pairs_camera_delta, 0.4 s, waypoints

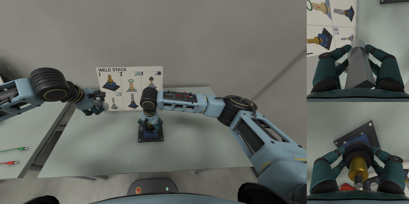R -16 132 561, -1 66 75, -92 -30 26, 55, tips 20 -35 130, 19 37 131, -19 38 131, -19 -37 131. L -259 12 483, 4 26 97, 10 96 -26, 29, tips 19 23 131, 19 -22 131, -19 -22 131, -19 23 131. Base. Camera 606, 0 -66 -75

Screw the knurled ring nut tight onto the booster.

R: position x=+1 y=-1 z=+0 rotation rx=-0.1 ry=+37.9 rz=+43.4 grip=-15 thumb thumb_x=-1 thumb_y=+27 thumb_z=-8 index index_x=+0 index_y=-43 index_z=-16 middle middle_x=+0 middle_y=-44 middle_z=-16 ring ring_x=+0 ring_y=+45 ring_z=-17 | L: position x=+0 y=+0 z=-1 grip=-15 thumb thumb_x=-1 thumb_y=-25 thumb_z=-9 index index_x=+0 index_y=+40 index_z=-25 middle middle_x=+1 middle_y=+39 middle_z=-22 ring ring_x=+0 ring_y=-42 ring_z=-26 | base forward=+0 left=+0 turn_left=+0.0
